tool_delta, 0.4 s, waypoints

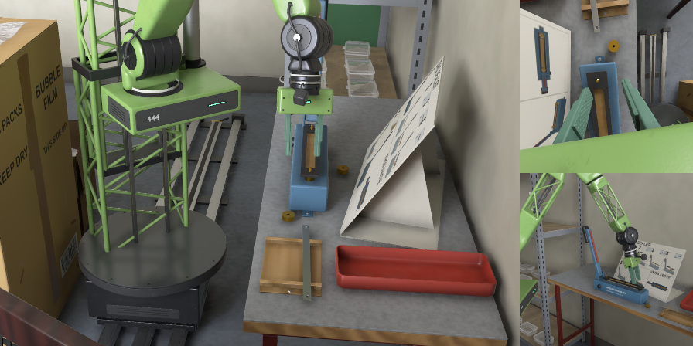R 106 643 1321, 0 96 -28, -100 -3 -7, 50. Base. Camera 757, 1 46 89, 100 -2 0

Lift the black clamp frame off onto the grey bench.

R443477491496523514500 B500500500
